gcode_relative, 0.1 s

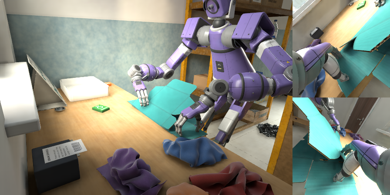R 503 -122 771, -6 32 -95, 40 88 27, 88, tips 13 -5 124, 21 99 125, 4 97 126, -13 97 122. L 497 227 757, 0 0 -100, -93 36 0, 70, tips 15 -4 124, 21 -89 126, 4 -89 125, -13 -91 122. Base. Camera 1041 740 1155, -50 -80 -33, -85 53 2

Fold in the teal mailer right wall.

T1 G91 G1 X-0.8 Y0.2 Z-1.2 A-1.1 B0.3 C0.7 S71.1
T2 G91 G1 X0.0 Y0.0 Z0.0 A0.0 B0.0 C0.0 S74.5
